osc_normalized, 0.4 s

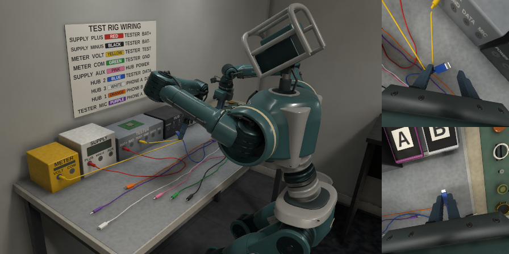R 431 -280 92, 18 0 -98, 0 -100 0, 11. L 425 33 74, 20 24 -95, 55 -83 -9, 57. Base. Camera -305 1011 611, 53 -76 -38, -81 -59 4

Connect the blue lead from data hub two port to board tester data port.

[0.000, 0.000, 0.000, 0.000, 0.000, 0.000, 1.00, -0.001, -0.002, 0.001, -0.006, 0.002, 0.004, 0.01, -0.002, -0.001, 0.001]
